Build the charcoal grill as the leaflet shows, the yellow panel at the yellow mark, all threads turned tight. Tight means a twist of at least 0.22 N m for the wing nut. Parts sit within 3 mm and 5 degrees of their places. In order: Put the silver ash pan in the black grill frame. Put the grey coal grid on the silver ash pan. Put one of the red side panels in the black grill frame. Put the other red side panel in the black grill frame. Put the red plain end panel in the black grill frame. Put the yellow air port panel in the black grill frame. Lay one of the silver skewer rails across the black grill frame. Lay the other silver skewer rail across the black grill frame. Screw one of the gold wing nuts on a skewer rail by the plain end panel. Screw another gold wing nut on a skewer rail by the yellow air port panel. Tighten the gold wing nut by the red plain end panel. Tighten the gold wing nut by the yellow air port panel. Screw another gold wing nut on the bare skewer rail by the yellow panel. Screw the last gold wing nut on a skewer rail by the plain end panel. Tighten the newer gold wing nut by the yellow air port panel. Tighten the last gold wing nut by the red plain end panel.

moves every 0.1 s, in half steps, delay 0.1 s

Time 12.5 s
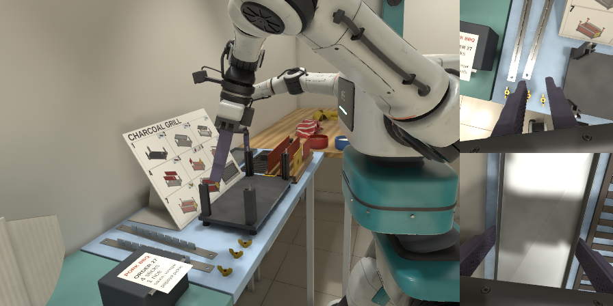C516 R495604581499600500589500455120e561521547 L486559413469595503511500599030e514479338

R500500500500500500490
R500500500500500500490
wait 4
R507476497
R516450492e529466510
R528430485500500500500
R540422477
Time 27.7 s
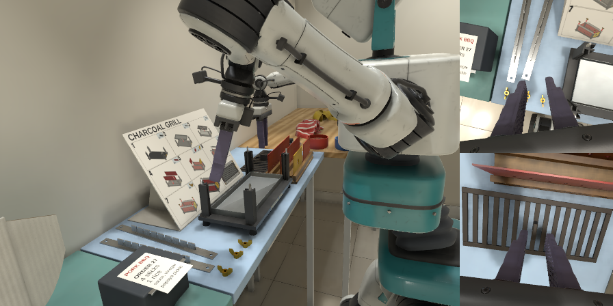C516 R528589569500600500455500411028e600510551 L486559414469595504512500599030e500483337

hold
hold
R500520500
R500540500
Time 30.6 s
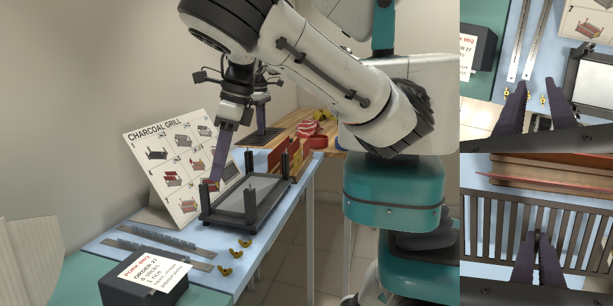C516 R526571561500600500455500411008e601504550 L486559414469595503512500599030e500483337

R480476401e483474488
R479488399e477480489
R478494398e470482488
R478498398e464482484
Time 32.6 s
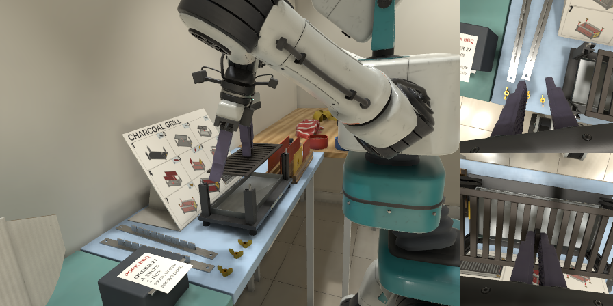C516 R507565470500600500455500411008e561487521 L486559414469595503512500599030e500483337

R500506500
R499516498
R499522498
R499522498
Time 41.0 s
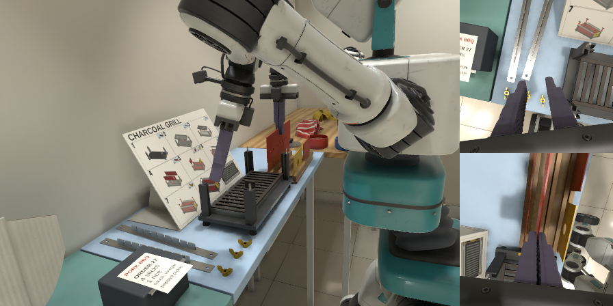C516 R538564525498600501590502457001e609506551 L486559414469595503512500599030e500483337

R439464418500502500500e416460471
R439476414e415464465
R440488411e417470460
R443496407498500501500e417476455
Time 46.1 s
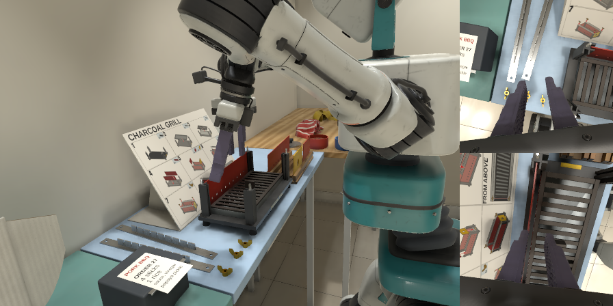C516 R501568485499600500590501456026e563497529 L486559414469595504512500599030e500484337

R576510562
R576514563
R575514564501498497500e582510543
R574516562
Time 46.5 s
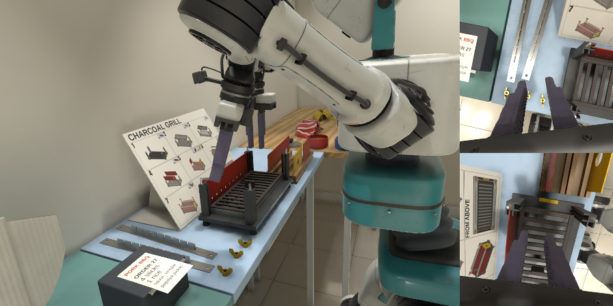C516 R518568499499600500590501456026e580499542 L486559414469595504512500599030e500484337

R575514560
R576514562
R570514560
R557512546
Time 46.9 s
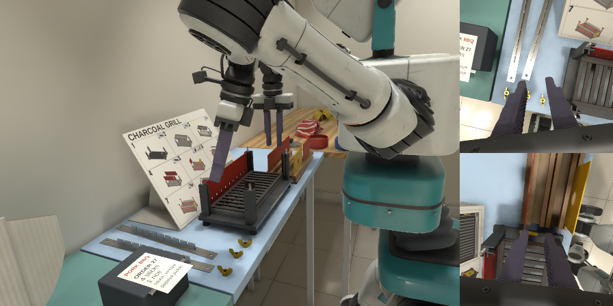C516 R534572513499600500590501457026e600504550 L486559414469595504512500599030e500484337

R540508532
R521504517
hold
hold
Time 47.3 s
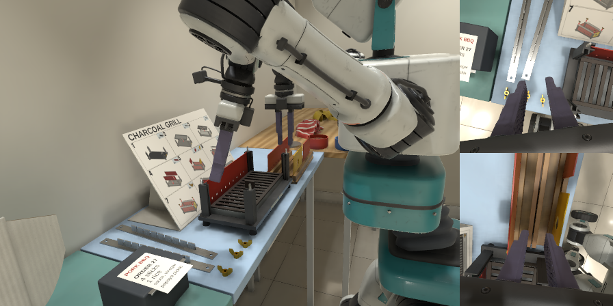C516 R544573520499600500590501457026e612509552 L486559414469595504512500599030e500484337

R498500501
hold
hold
R500502524
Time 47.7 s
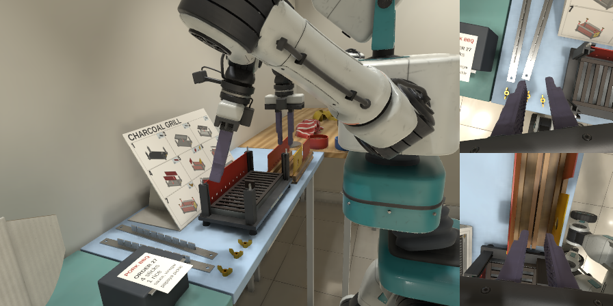C516 R544573520500600500590500457026e612509552 L486559414469595504512500599030e500483337

R497504550502500504500
R498504570503500505500e531510501
R497504579503500505500e529510500
R496508580503500505500e524512500
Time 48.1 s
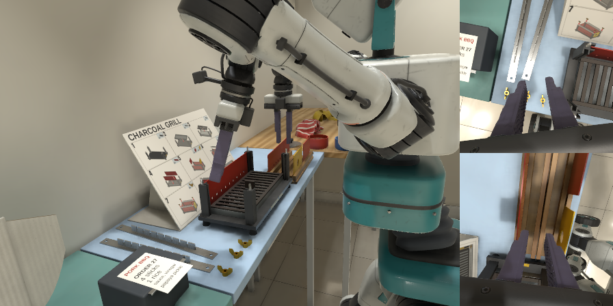C516 R543574530498600501590502457026e616511552 L486559414469595504512500599030e500483337

R495518573503500505500
R495530545
R497542517
R497544504
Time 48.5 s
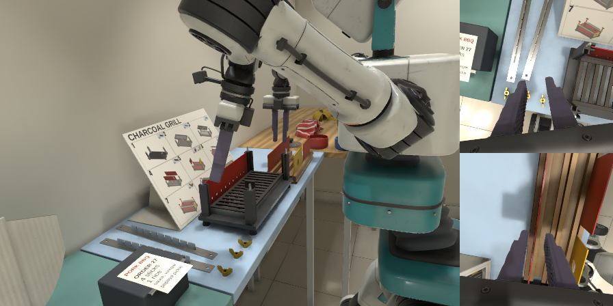C516 R542578545494600502590506457026e621514552 L486559414469595504512500599030e500484337

R498538501
R498522501
hold
hold
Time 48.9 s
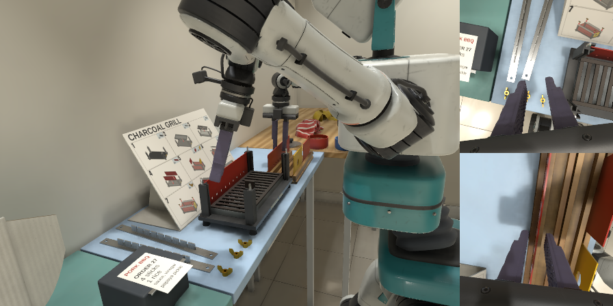C516 R542586545494600502590506457026e620516552 L486559414469595504512500599030e500484337

hold
R502500499500500500474
hold
hold
hold
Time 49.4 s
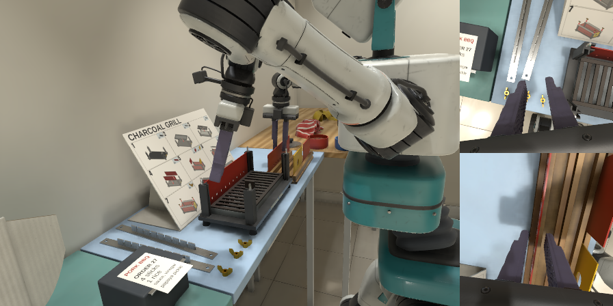C516 R542586545494600503590506457026e620516552 L486559414469595504512500599030e500484337

hold
hold
hold
hold
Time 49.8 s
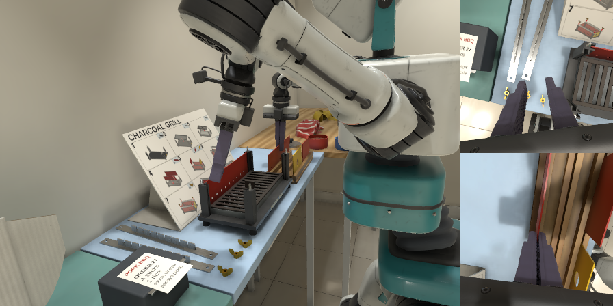C516 R542586545495600502590506457002e620516552 L486559413469595504512500599030e500484337

hold
hold
R498478501
R498456496
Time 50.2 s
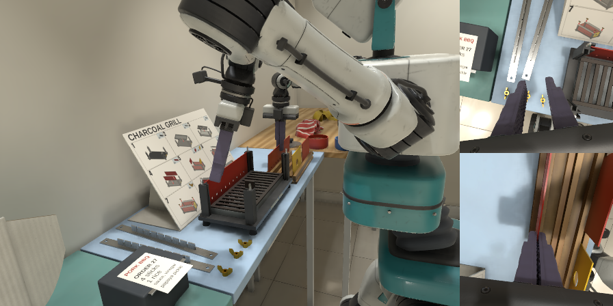C516 R542586545495600502590505457001e620516552 L486559414469595503512500599030e500484337

R497440479
R496432460500500500500
R493430443
R491430434499500498500e469460495
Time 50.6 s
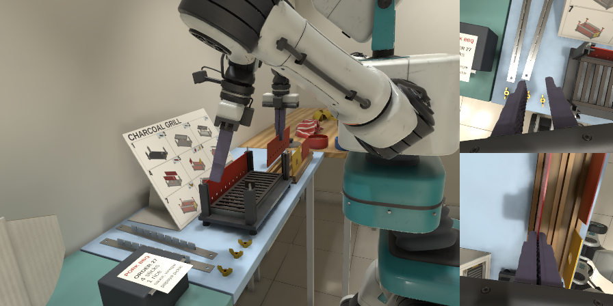C516 R541573539495600503590506457001e619513552 L486559414469595503512500599030e500484337

R489428430e465454492
R490428427499500498500
R487436422
R484444419
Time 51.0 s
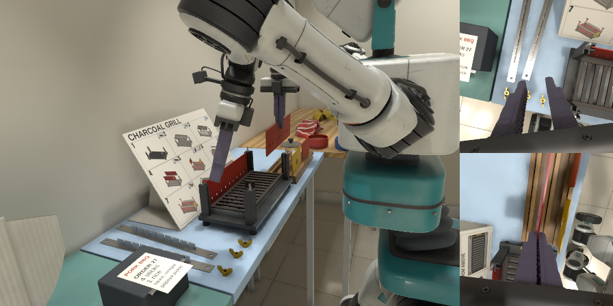C516 R539557523496600502590504457001e611504551 L486559414469595503512500599030e500483337

R481456414499500498500
R479468408e442454475
R475480406497500499500e439456469
R473488405e435462465
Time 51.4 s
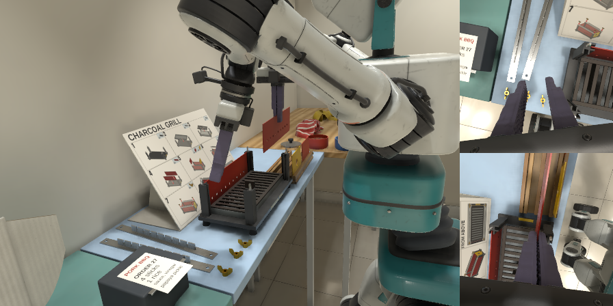C516 R535549504497600502590503456001e599494546 L486559414469595503512500599030e500483337

R472494403497500499500e432466459
R472498403e432468455
R473498405e432472450
R473498405497502499500e432476446
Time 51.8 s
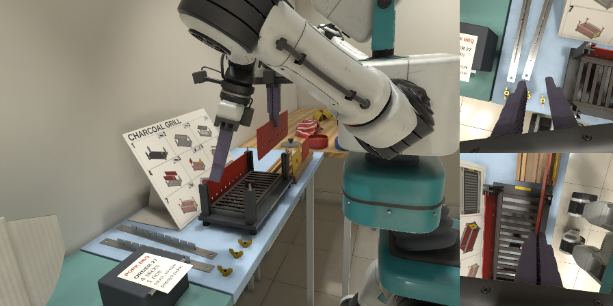C516 R529548482499600501590502456001e584486537 L486559414469595503512500599030e500483337

R473506406e435482442
R474518417e441490446
R484530448e460502468
R494536478497500499500e478510491
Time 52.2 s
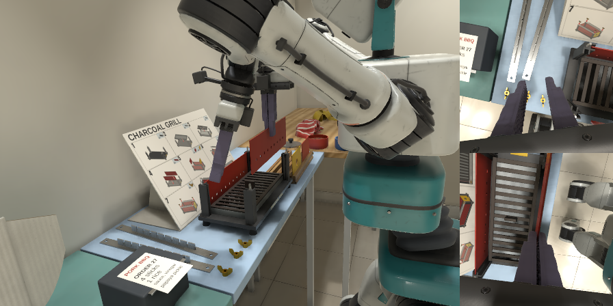C516 R523551463500600501589501455001e569482524 L486559413469595503512500599030e500484337

R498524496
hold
hold
hold
hold
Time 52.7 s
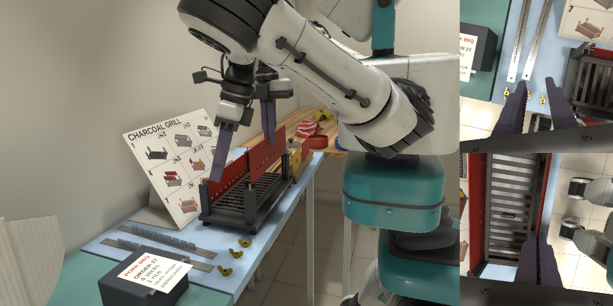C516 R523556461500600499589500455001e566483523 L486559413469595503512500599030e500483337

R501508502
R500518500501498502500
R500522500
R502522499
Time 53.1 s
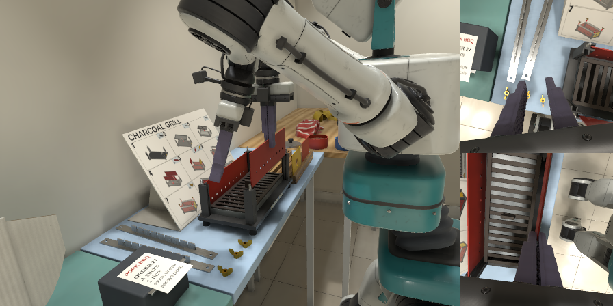C516 R523559461499600500590501456001e566484523 L486559414469595503512500599030e500483337

R502534499
R500546500
R500554500
R500558500
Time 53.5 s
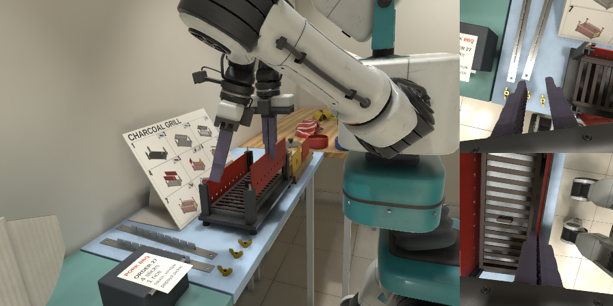C516 R523568461499600500590500456002e564487524 L486559414469595504512500599030e500483337

R500550500
R500542500e489512496
R500532500
R500520500
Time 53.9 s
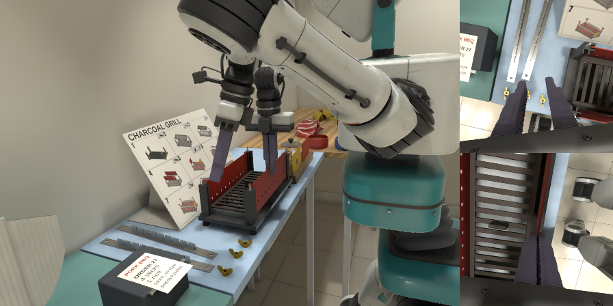C516 R523579461500600500590500456002e561492524 L486559414469595503512500599030e500483337

R500508500
R500502500
hold
hold
R500502500502500499524
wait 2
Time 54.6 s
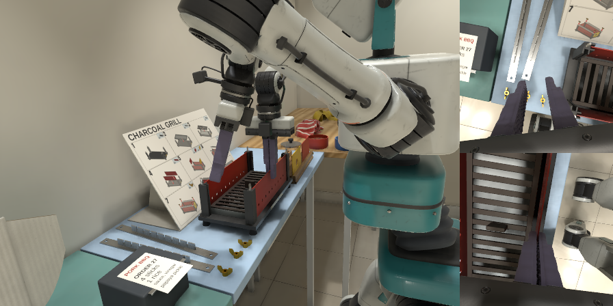C516 R523581461499600500590501456001e560493524 L486559414469595503512500599030e500483337

hold
hold
hold
hold
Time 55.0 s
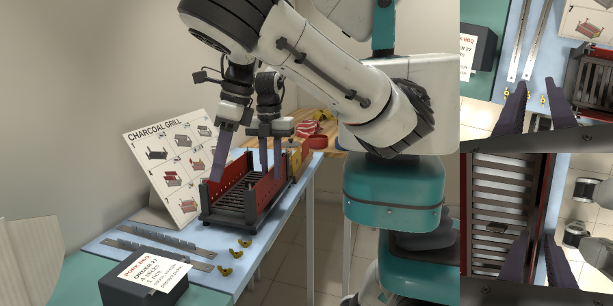C516 R523581461500600500590500456025e560493524 L486559413469595503512500599030e500483337

hold
R500470500 L493498486500506496500
R502440504 L485496467499512489500
R513428518 L480494452497516484500
R527436538 L476494445496520482500
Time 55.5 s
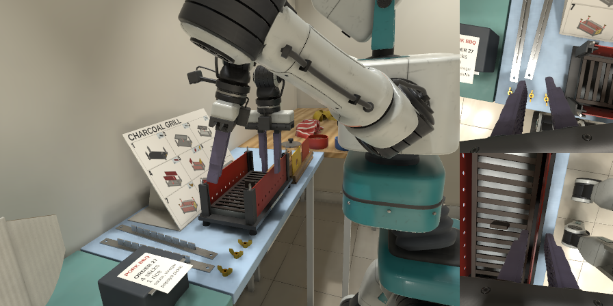C516 R523575462499600500590501456025e562491524 L485559410473596505516500599030e501487332

R543462564 L473494442493522481500
R555488584e585506564 L474492439493522481500
R560500593e597516565 L474492441493522481500
R561500593e602526560 L475492443492522484500
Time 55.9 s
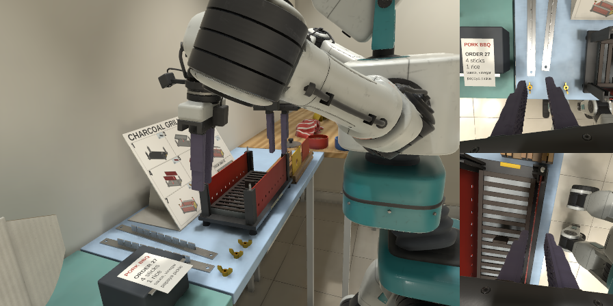C516 R532566475499600500590501456025e577489535 L479557397489599504532499595030e503496321

R561502591e603534553 L479494455492518488500
R561502593e607540544 L485496469494512492500
R562502594e609546535 L492498484496506495500
R561502593501498497500e609552526
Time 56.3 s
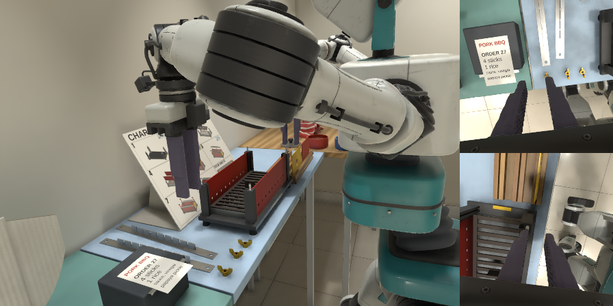C516 R545566495499600500590501456025e600496547 L475556387500600501545499590030e504500318

R561506593e604558515
R560512593e602560505
R560516593
R561518593
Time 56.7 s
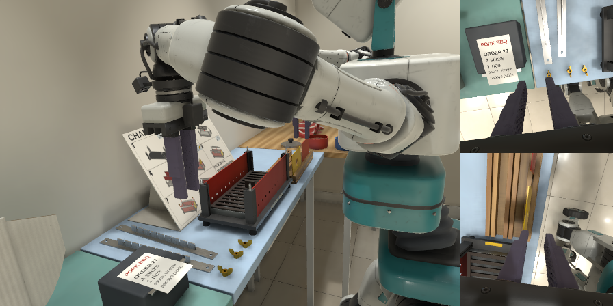C516 R558567516499600499590500457025e625510551 L474556386500600500545500589030e504500318

R561522591
R557524588
R546520573
R535514554
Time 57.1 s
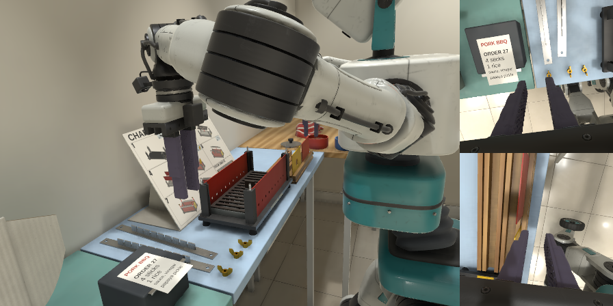C516 R571572535499600499590500457025e644524547 L474556386500600500545500589030e504500318

R518508529
hold
hold
hold
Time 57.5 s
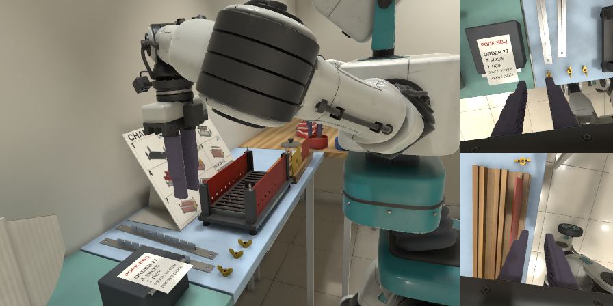C516 R576574543500600500590500457025e648528544 L474556386500600500545500589030e504499318

R501500502
hold
R497500504
R486502518
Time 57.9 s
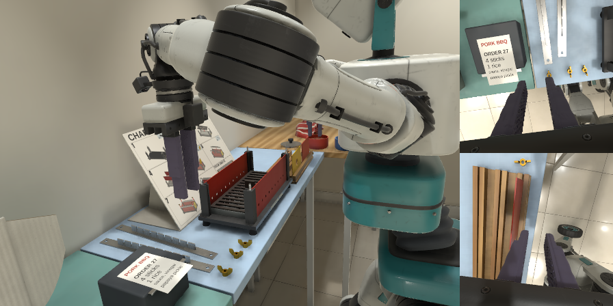C516 R576574543500600500590500457025e648528545 L474556386500600500545500589030e504499318

R477506535
R470516545 L500500500
R469524546
R479534530
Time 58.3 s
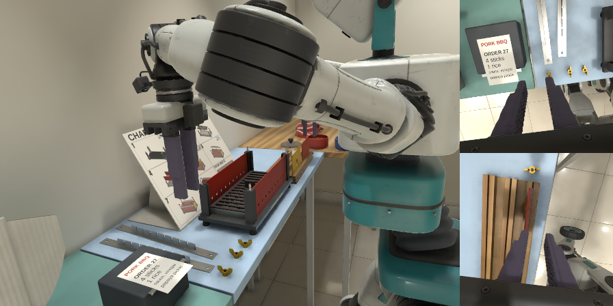C516 R572575549500600500590500457025e645525546 L474556386500600500545500589030e504499318

R492540511
R501540502
R502536499
R500520500
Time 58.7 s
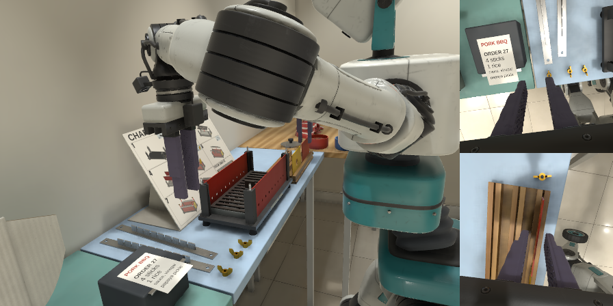C516 R569584553500600500590500457025e643524547 L474556386500600500545500589030e504499318

hold
hold
R500500500500500500474
hold
hold
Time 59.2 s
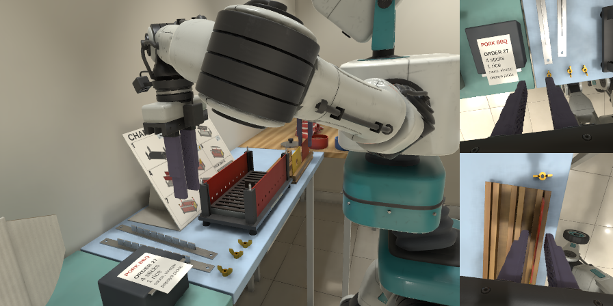C516 R569586553500600500590500457025e644525547 L474556386500600500545500589030e504500318

hold
hold
hold
hold
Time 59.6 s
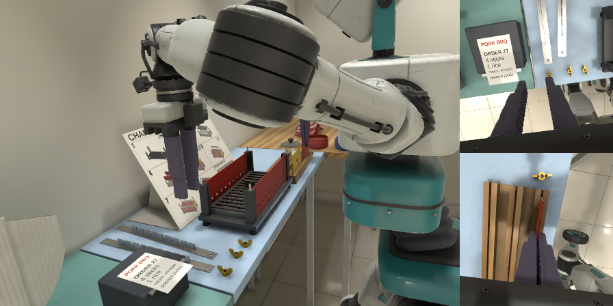C516 R569586553500600500590500457001e643525547 L474556386500600500545500589030e504500318

hold
R498478501
R498454501
R497432499501492502500
